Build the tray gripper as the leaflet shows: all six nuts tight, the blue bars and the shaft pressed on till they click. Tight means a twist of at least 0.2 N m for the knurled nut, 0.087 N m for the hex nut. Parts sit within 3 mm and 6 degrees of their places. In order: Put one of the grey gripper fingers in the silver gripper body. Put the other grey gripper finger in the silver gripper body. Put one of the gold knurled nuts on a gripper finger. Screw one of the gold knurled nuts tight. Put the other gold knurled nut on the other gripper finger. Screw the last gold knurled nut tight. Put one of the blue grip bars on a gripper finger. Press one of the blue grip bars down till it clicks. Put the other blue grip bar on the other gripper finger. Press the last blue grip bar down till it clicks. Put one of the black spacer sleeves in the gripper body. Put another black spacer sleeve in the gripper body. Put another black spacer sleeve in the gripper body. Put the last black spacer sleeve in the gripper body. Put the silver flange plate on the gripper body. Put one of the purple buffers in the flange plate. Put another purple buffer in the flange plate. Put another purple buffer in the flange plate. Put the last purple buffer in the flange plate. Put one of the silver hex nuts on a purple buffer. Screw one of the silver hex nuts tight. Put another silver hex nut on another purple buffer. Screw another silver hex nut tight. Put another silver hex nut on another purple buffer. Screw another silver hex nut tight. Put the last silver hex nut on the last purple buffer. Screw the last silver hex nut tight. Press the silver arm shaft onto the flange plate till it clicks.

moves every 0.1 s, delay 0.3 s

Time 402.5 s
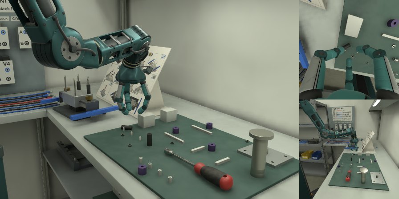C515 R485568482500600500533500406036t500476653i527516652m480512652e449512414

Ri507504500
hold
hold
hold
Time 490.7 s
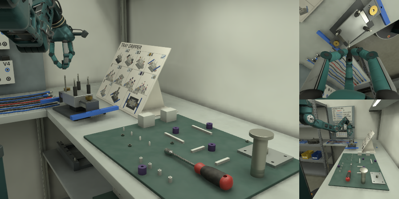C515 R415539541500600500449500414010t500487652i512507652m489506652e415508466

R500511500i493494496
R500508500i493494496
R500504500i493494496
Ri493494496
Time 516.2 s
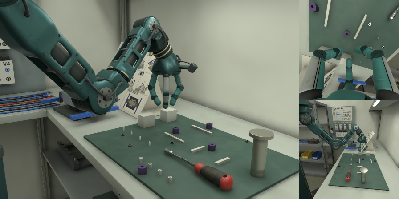C515 R515562477499600499412498453034t500475653i522513652m478513653e465543429

hold
hold
hold
R499510499
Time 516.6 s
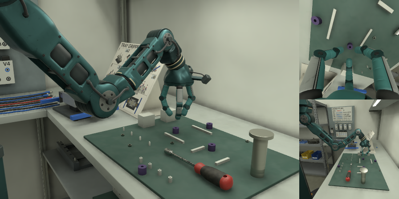C515 R522569474499600500413499451034t500475653i522513652m478513653e467544426

R498520499
R497526499500501499500
R498526500
R498523500
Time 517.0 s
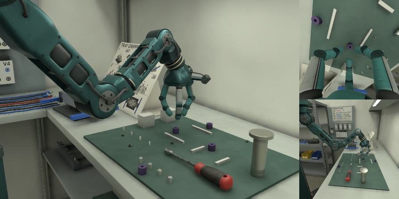C515 R522570475500600500413500451034t500475653i522513652m478513653e466544425

R500516500
R500508500
hold
hold
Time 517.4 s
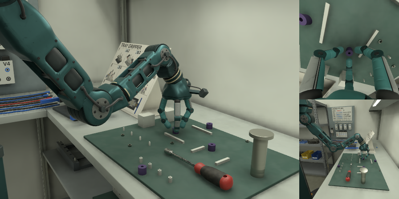C515 R521581474500600500412500452034t500475653i522513652m478513653e463548423

Rt500505500i497498500m504498500
hold
Rt500505500m504497500
Rt500505500i496498500m504497500
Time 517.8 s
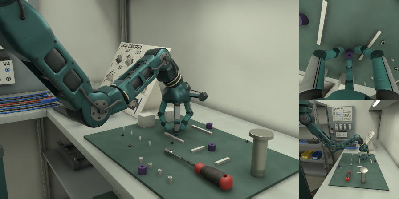C515 R521582474500600500412500452034t500475653i522513652m479512652e462548422

Rt500505500m504498500
Rt500505500i496498500m504498500
Rt500505500i496498500m504497500
R500497500t500505500i496498500m504497500
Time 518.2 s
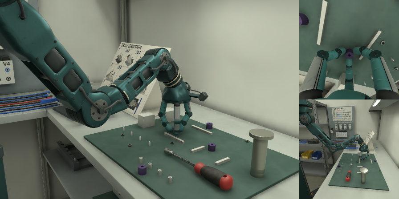C515 R521582474500600500412500452023t500481653i518510652m483510652e462548422

R500490500t500503498i497498498m503498498
R501480501t500506496i492495495m509495495
R500471500t500510494i486492492m513493492
R494465501
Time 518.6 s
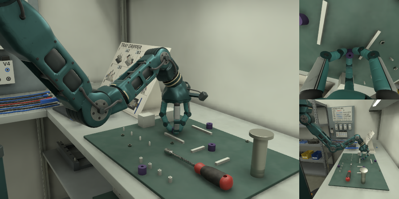C515 R521582474500600500412500452017t500485654i516509653m486508653e462548422

R485461504
R473463508501501500500
R461469512501501499500
R454474514501501499500
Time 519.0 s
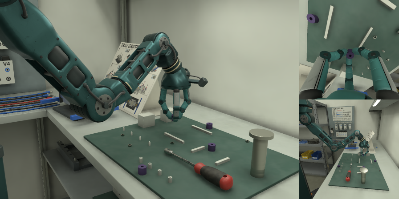C515 R520569475501600500412501452014t500486652i516509652m487507652e464546425

R452476514502502499500
R452476514504502498500
R452476514505502498500
R454478516505501498500
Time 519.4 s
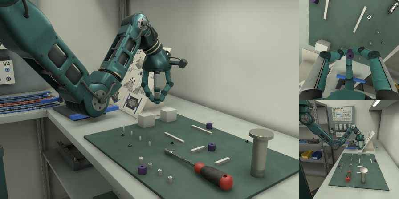C515 R504557480502600502412503453014t500486652i516509652m487507652e460545430

R456480519506501498500
R458484523505501499500
R461487526503501501500i486492492m512495494
R465491530501501502500m512495494
